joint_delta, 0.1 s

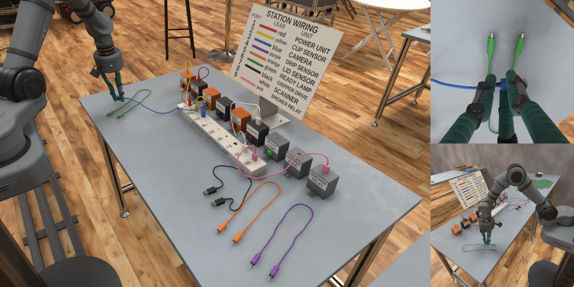R joints -50 17 34 110 -8 37 -55, 476 335 70, 7 6 -100, -97 22 -5, 19. Torso joints 753. Base. Camera 180 -791 694, 45 65 -62, 82 -57 0

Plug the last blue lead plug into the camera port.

R445568432623337381643482 B500500500
